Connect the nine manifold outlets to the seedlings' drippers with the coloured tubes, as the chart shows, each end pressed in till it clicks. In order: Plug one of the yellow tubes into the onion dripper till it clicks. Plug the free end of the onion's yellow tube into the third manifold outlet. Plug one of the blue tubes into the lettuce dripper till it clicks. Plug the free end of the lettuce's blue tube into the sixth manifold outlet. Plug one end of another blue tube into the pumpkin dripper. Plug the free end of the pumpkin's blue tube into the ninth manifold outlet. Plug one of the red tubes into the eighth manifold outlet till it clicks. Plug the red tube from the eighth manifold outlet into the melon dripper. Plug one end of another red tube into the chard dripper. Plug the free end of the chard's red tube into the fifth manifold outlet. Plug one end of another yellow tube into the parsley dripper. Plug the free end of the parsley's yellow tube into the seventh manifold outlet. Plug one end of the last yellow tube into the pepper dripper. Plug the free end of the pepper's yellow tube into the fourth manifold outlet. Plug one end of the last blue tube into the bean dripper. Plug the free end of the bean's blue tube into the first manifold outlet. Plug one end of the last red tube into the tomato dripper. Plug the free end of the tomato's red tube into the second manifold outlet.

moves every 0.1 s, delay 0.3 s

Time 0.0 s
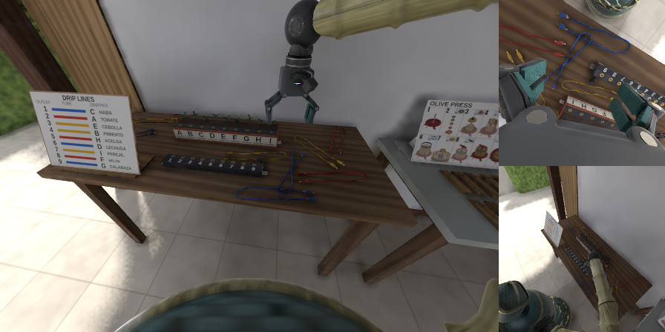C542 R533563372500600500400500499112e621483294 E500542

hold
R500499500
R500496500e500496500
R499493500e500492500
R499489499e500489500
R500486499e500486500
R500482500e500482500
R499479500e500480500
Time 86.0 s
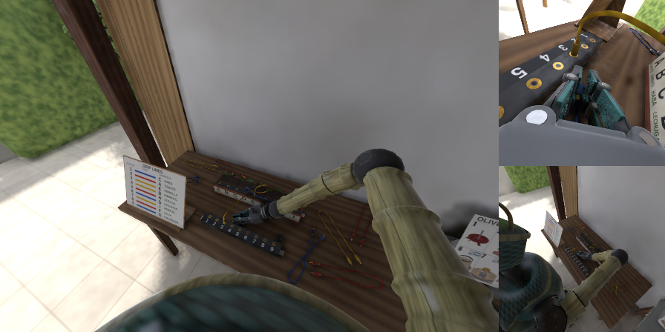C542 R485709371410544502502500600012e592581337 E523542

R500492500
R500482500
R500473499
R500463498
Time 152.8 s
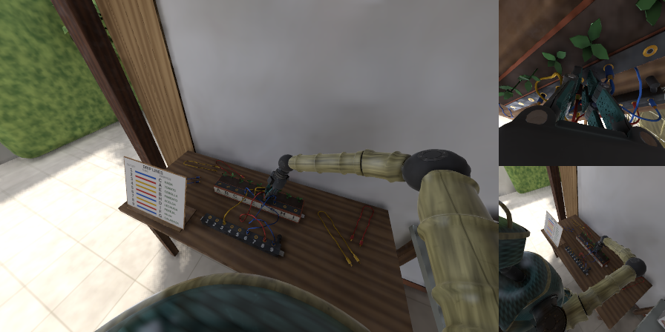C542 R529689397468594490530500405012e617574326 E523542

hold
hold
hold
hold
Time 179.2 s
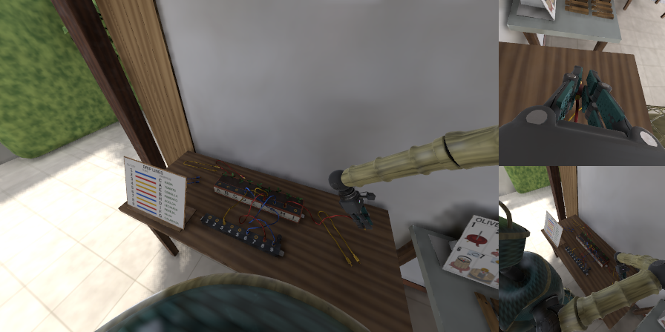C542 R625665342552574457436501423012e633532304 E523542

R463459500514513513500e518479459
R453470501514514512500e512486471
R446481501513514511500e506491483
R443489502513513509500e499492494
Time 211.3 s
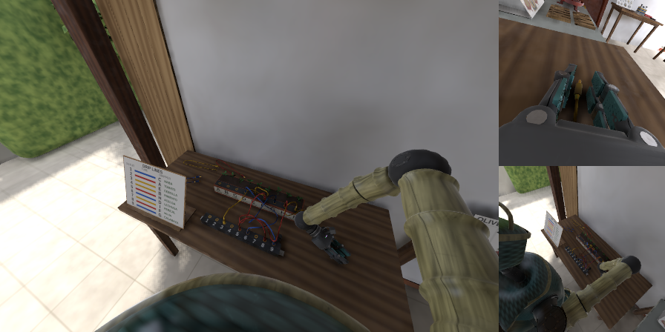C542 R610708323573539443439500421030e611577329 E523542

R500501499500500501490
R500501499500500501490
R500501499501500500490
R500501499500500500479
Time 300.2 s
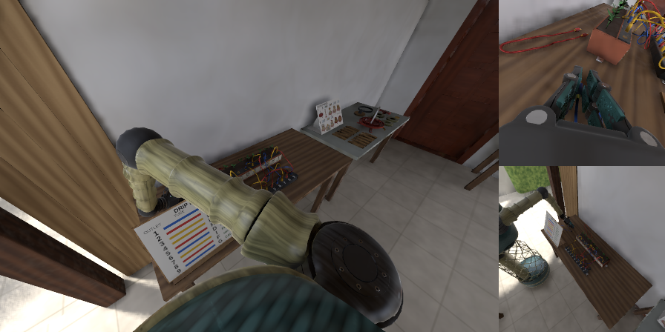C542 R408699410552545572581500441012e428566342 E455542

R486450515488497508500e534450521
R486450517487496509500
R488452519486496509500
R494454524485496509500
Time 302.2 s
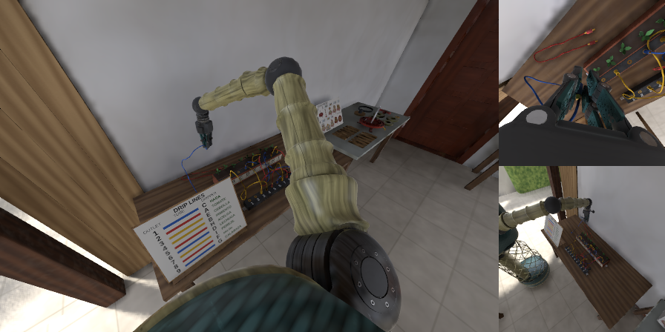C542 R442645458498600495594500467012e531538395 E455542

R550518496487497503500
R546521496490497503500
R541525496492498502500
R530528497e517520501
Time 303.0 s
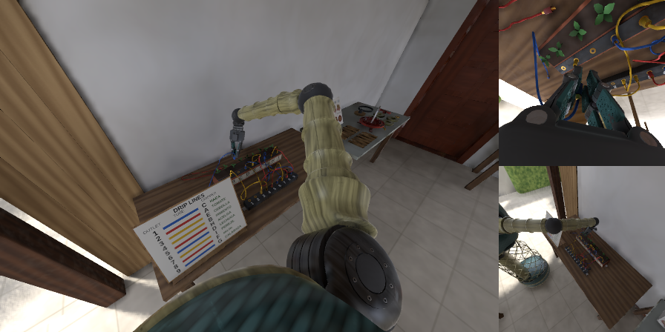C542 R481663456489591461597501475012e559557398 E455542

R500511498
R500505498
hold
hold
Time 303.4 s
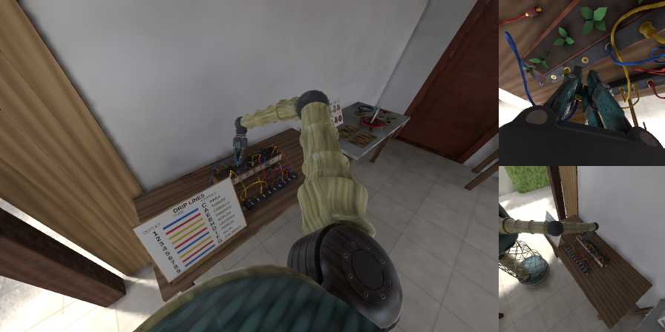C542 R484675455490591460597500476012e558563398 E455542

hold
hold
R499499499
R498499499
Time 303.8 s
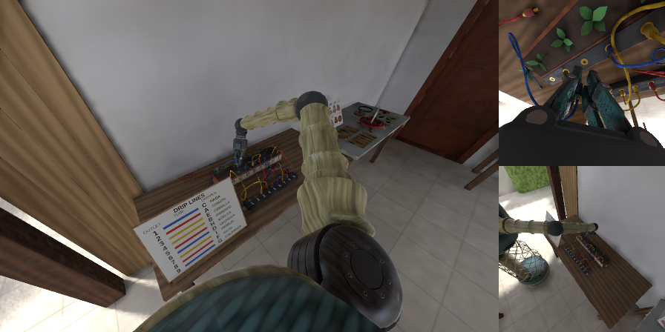C542 R484676455490591461597500476012e558563399 E455542

R498499498
hold
hold
R501507502499500500500
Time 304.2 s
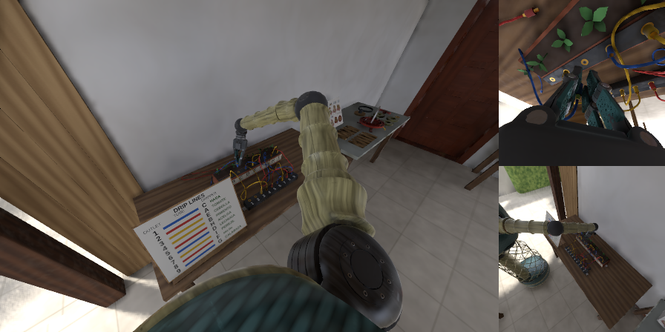C542 R484677455490591461597500476012e557563399 E455542

R502515504498500500500
R502521505
R501522504499500500500
R501518501
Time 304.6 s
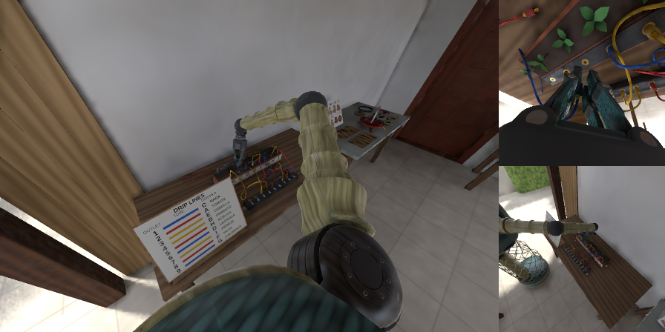C542 R484678456490591460597500476012e556564399 E455542

R500512500
R500507499
R500504499
R500502499
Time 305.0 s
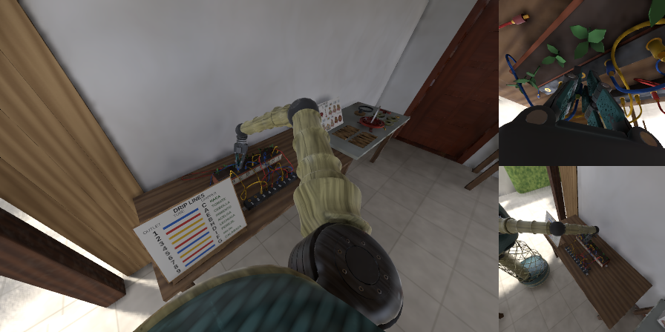C542 R485687457491590458597499476012e552570400 E455542

R500501499500500500500
hold
hold
R500501499501500500500
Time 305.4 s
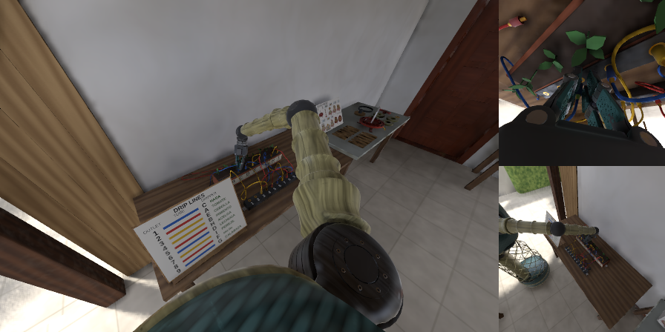C542 R485689457490590458597499476012e551571400 E455542

R499503499502500500500
R499503499506500498500
R499504499510500497500
R500505500511500497500
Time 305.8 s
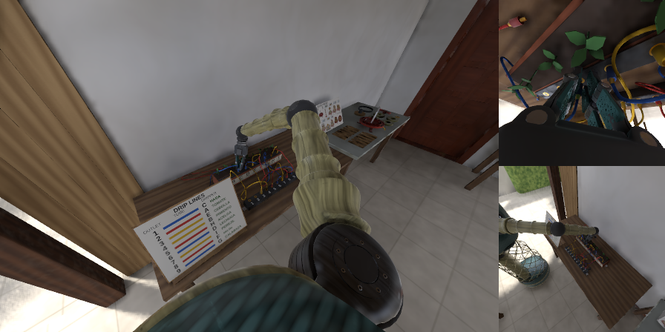C542 R485689458490590459597500475012e551571401 E455542

R500508500509500498500
R501511500
R501514500
hold
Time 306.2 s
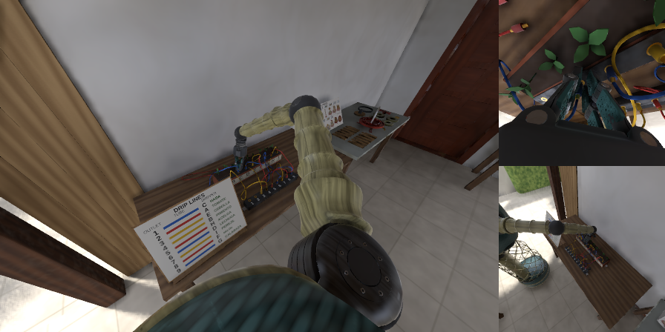C542 R485690458493595470597499476012e553567401 E455542

R500510499502500499500
hold
hold
R500503499
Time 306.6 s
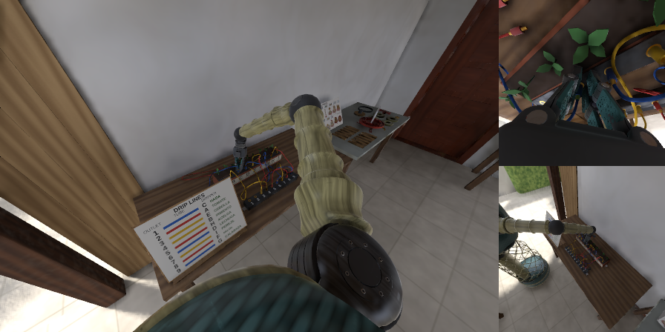C542 R485691458494596472597499475012e553566401 E455542

R501498499e507500499
R500497499
hold
hold
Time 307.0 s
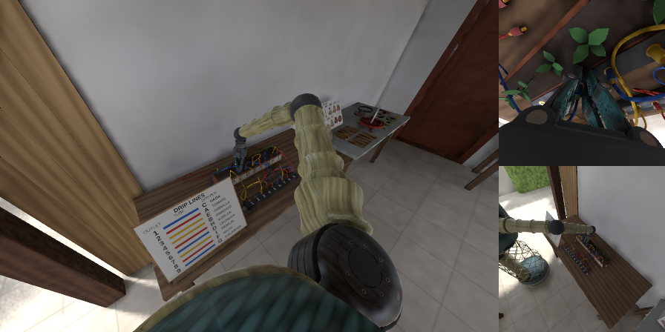C542 R485691457494596473597499476012e553565400 E455542

R500500500
R500503500
R500507500
R500511500
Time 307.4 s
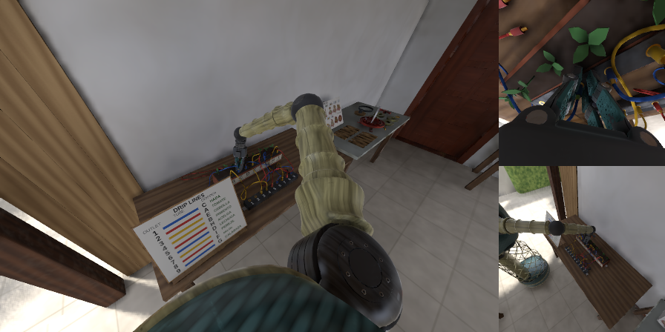C542 R485691457494596473597499476012e554565399 E455542

hold
hold
R501506499
R501502499
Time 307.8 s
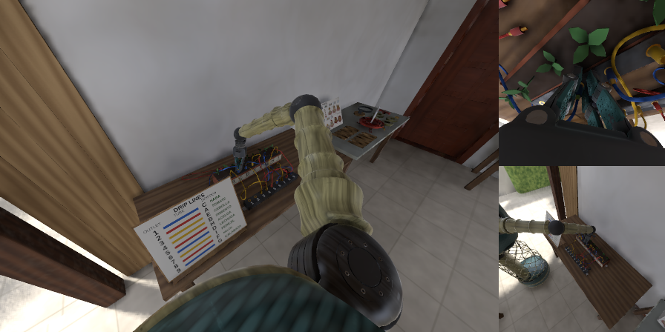C542 R485691458494596473597499476012e553566401 E455542

R501501499
hold
hold
R500500499504500500500
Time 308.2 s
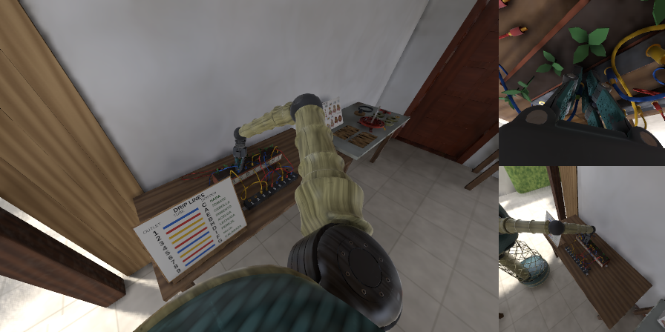C542 R485691457494596473597499476012e554565400 E455542

R500501499508500499500
R500503499509500498500
R500505499508500497500
R500508500505500498500
R500511500
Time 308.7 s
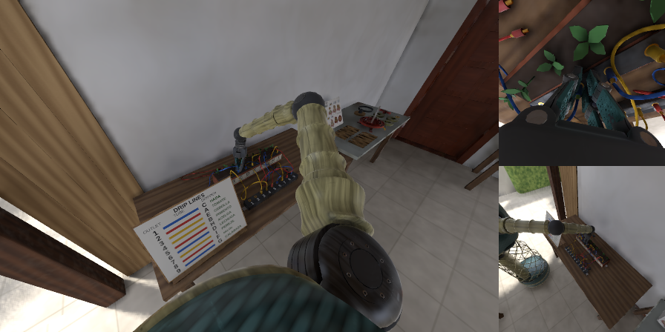C542 R485691457495598479597500476012e555563399 E455542

hold
hold
hold
R500503499
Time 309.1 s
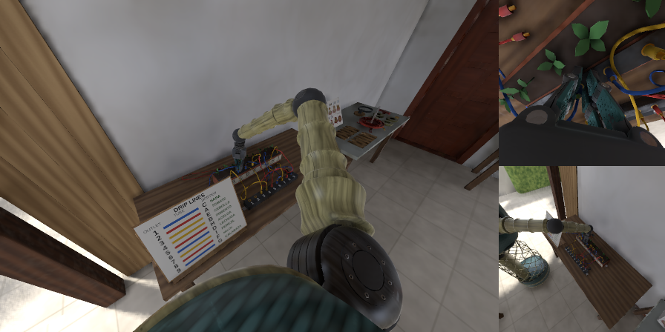C542 R485691458497599485597500476012e555561400 E455542

R500498499
R500497499
hold
hold
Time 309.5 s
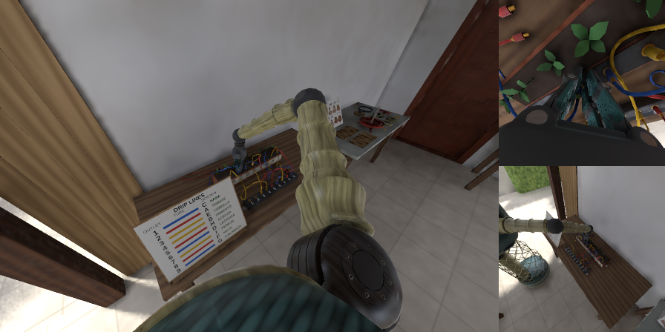C542 R485691458497599486597500476012e555560399 E455542

R500497499500500500512
hold
hold
hold
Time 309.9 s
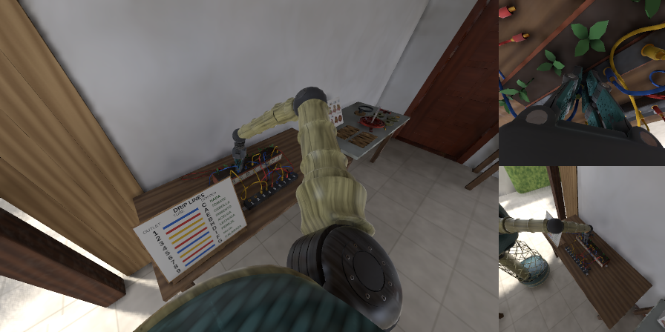C542 R485691457497599486597500475012e555560399 E455542

R499498500
R500494501
R501485503
R502475505
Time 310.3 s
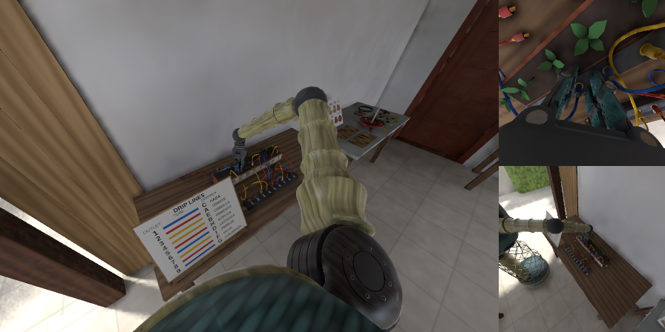C542 R485690457497599486597500476024e556559399 E455542

R501467507e511489496
R501464508
R502461508
R502457508501501500500
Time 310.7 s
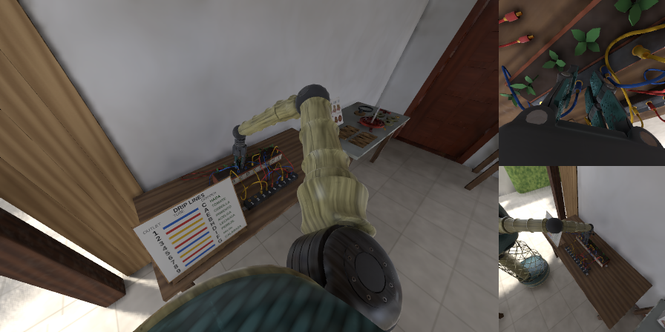C542 R486684459497599486597500475024e557557398 E455542

R499455502502506499536
R493455493505512498500
R488458484507518497500e509468489
R484462476508522496500e504465488
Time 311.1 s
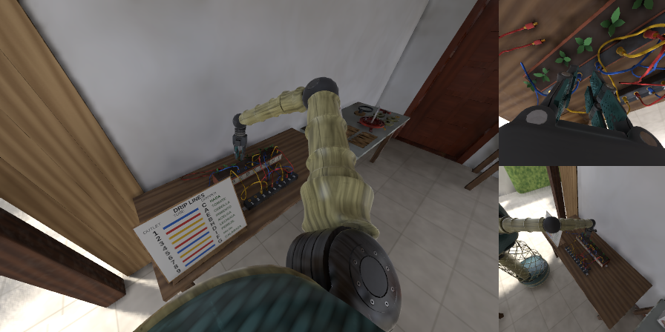C542 R486667462496599487597500475024e562550396 E455542

R482467472508524494500e492461488
R480471470508525493500e480457487
R476477467508525492500e469458488
R473485464507525491500
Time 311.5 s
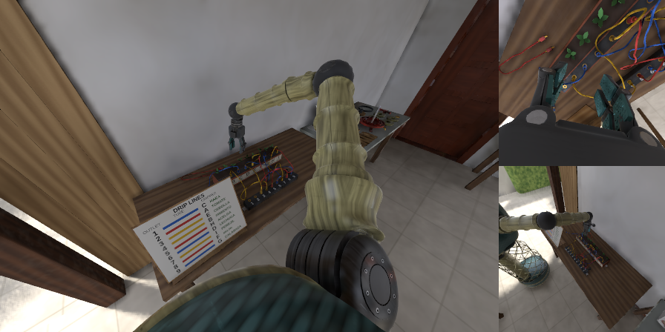C542 R482650457498600498587501451060e566536391 E455542

R471493460506527490500
R468498457506529489500
R464498454505530488500e426475485
R461498452504531487500e424485485
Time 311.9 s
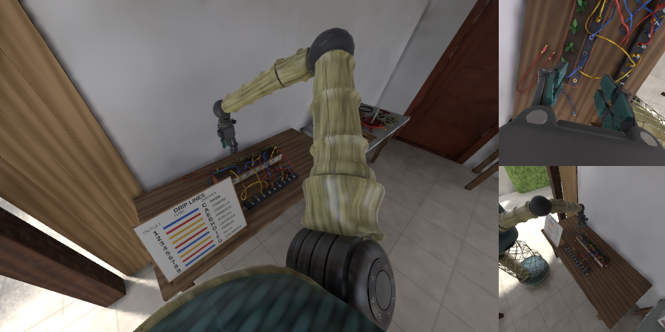C542 R473640443510599509563500423060e554518386 E455542

R460498452502532486500e425493485
R460499453500533486500e429501486
R462504456498533487500e436511489
R465511461497532487500e443522495
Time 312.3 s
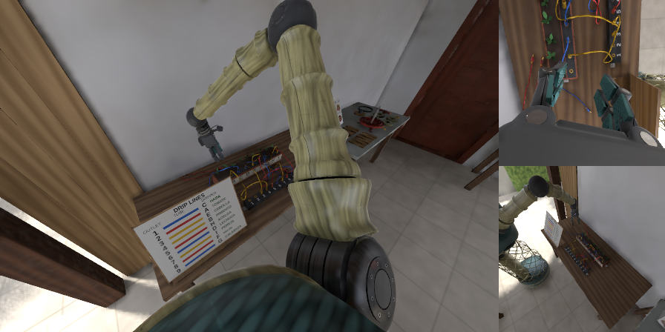C542 R458638424532595508523501403060e523506379 E455542

R471524469495532487500e452536503
R478540478493532487500e460551512
R484551485491533488500e470561518
R486554489490533490500e480565521
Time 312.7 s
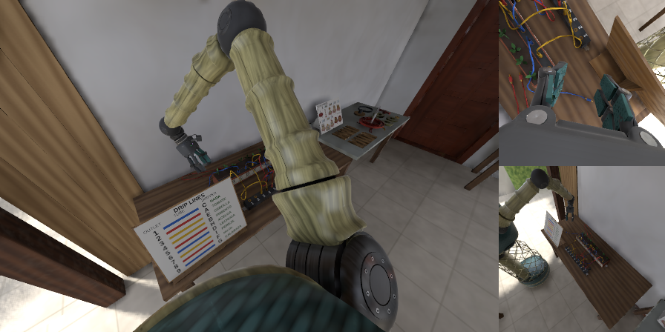C542 R442640405550586488474501403060e494510374 E455542

R487554489490532491500e489567521
R488552490490531492500
R490547491489529494500
R492542493490526497500
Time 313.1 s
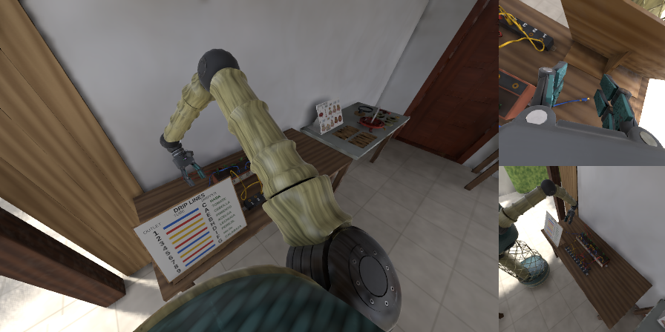C542 R434660397550573454432500426060e480534379 E455542

R494538495491522498500
R494533495492520499500
R494529495493518499500
R496526496493517500500
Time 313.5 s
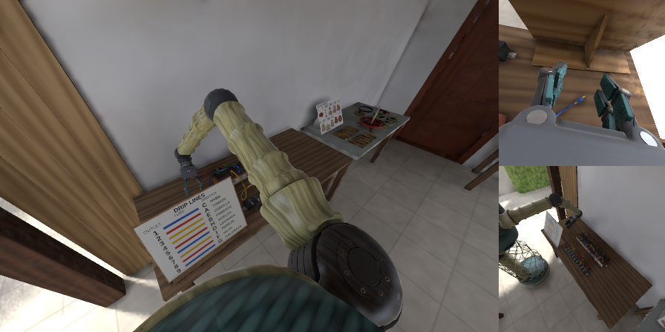C542 R429680393532559426408501461060e479560386 E455542

R497521498495514501500
R499514499497510501500
R499507500498505501500
hold
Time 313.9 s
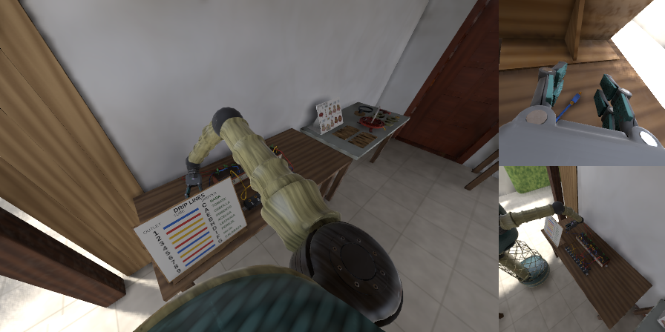C542 R426693390513550414401501486060e483575390 E455542

R499500500500501500500
hold
hold
hold
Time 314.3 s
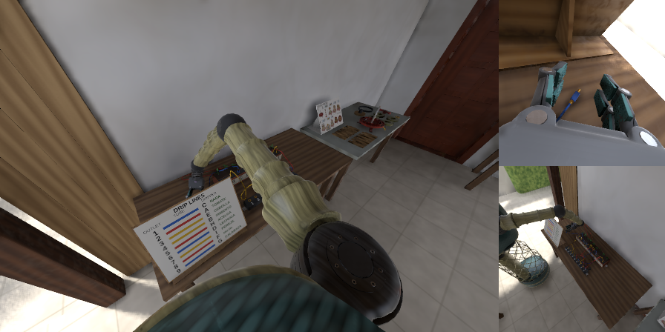C542 R426698390505547412400500494060e485580391 E455542

hold
R501500500
hold
hold
hold
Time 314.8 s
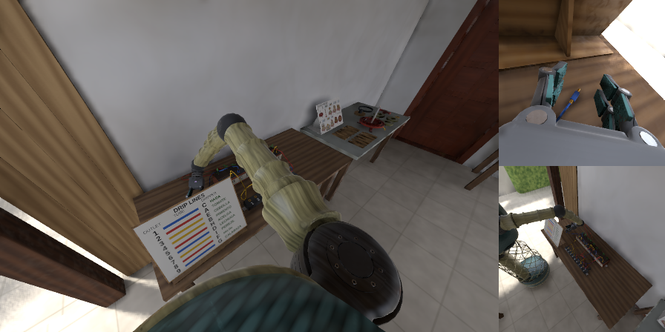C542 R426698390504547412400500495060e485580391 E455542

R500505498497498500476
R501511497493496500500
R501517496491495499500
R500519496491496499500
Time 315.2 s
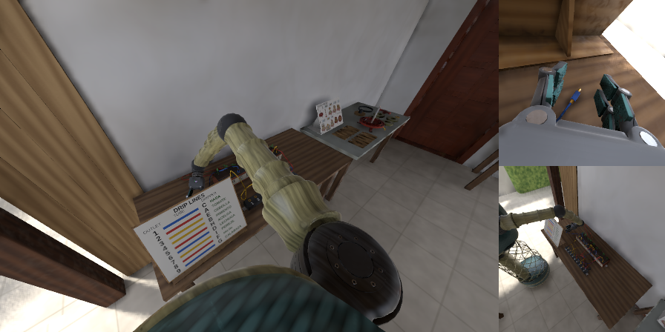C542 R426698390504547412400500495060e485580391 E455542

R500518497494497500500
R501514498
R500509499
R500506499
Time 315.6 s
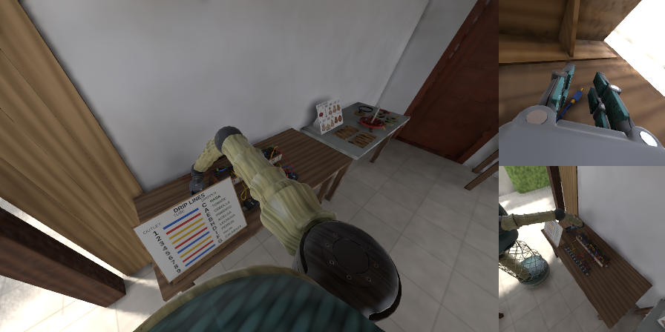C542 R426704389510536407401500489036e481594388 E455542

hold
R500501500
hold
hold
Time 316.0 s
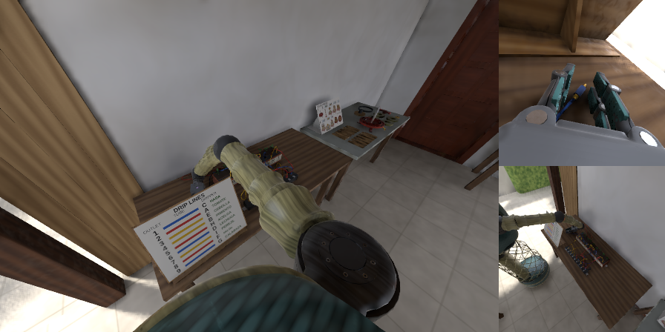C542 R426709389511534407401500488036e479601386 E455542

R500500499
R499499498500500500464
hold
hold
hold
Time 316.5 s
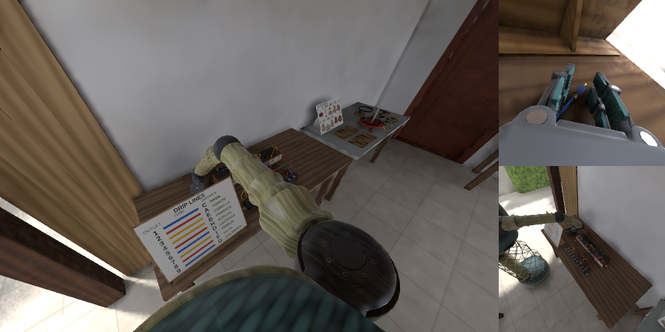C542 R426709389511534407401500488036e479601386 E455542

R500499500
R500496500
R500492500
R500483502501499500500
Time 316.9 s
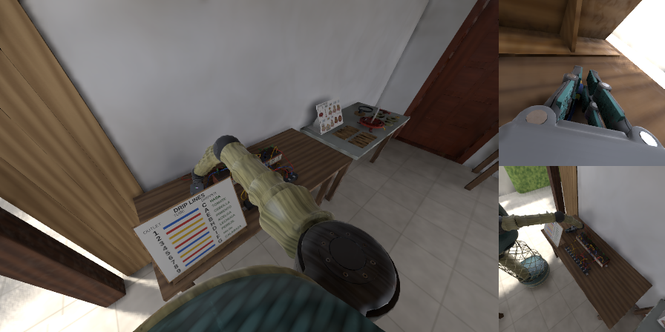C542 R426709389511534407401500488012e479601386 E455542

R500474504503498500500
R499464507504497500500e507464507
R499456510505496500500e508457506
R499451514507495501500
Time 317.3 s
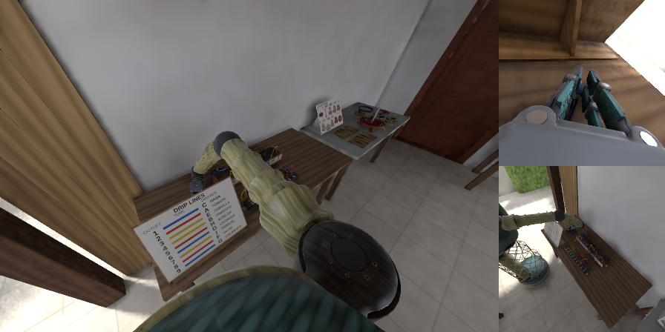C542 R426704389512535407401500487012e480597387 E455542

R499448516508494502500
R499446516509494502500
R499446516509494501500
R499446517508494502500
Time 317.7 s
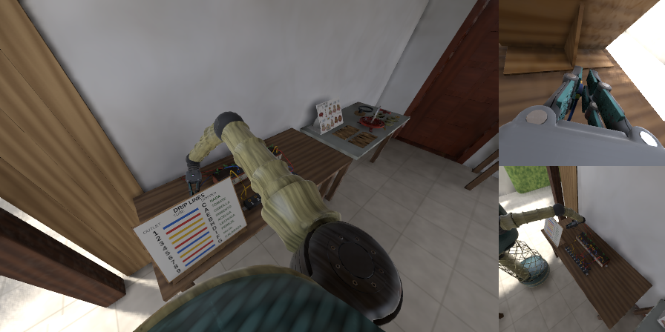C542 R426684394517544412402500481012e482578390 E455542

R500447517508494502500
R504447517509493502500
R508448516509493503500
R513448515510494503500e520453493
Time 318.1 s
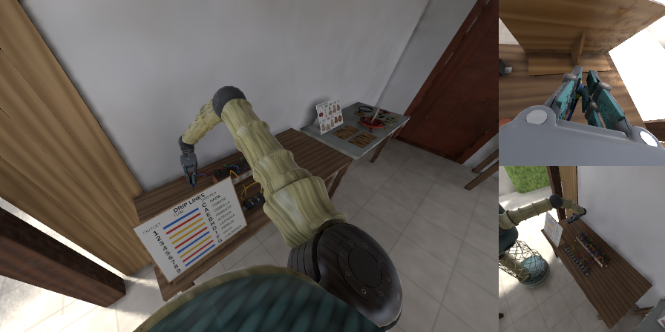C542 R425661402522556420404499473012e485556389 E455542

R518449515511494503500
R521451515511494504500
R522452514511494505500
R523451514512494505500
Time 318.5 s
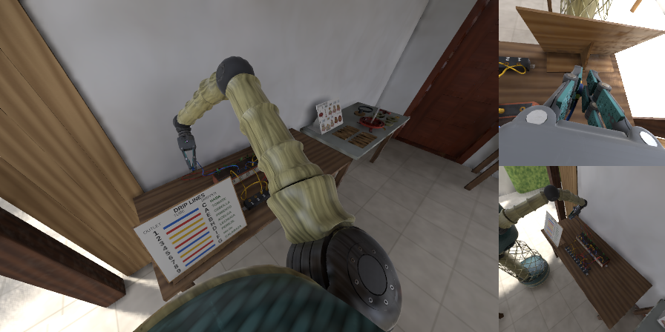C542 R430639409526568431407500464012e491536385 E455542

R524451514512494505500e534458485
R525452514512494505500e537461484
R527454513512493506500
R532460508513493507500
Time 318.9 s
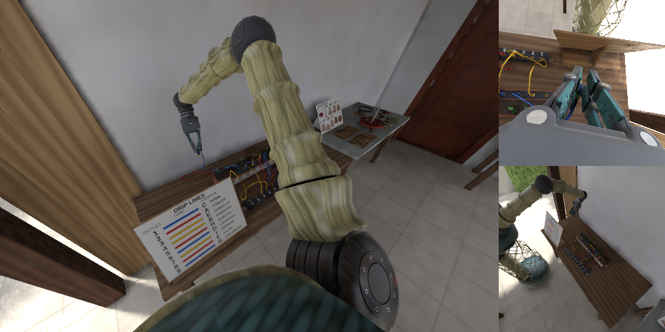C542 R440618416526581447410500456012e504515380 E455542

R538467502514493508500
R545478494514494508500
R550490488513494508500e568475476
R551500484511495507500e569483477
